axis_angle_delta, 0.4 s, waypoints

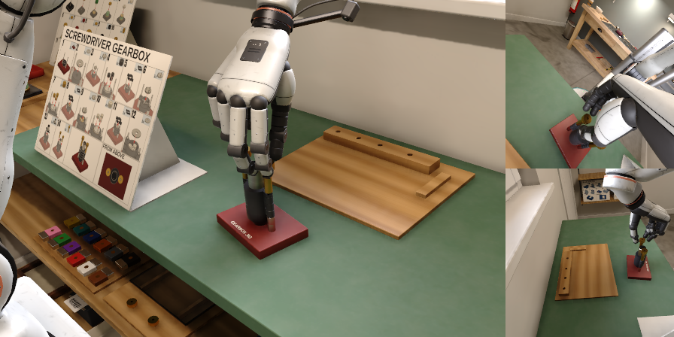R 511 -76 156, -2 0 -100, -96 -29 1, 34, tips 21 39 177, 34 93 178, 9 94 178, -14 57 93, -30 55 84. Base. Camera -20 -633 566, 58 65 -49, 71 -70 -8

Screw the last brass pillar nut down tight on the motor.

position: 0.0 0.1 0.2; rotation: 0.00 0.00 1.00 31.1; gripper: 3.3; thumb: 0.0 0.1 0.0; index: 0.0 0.0 0.0; middle: 0.0 0.1 0.0; ring: 0.0 0.0 0.1; little: 0.0 0.0 0.0
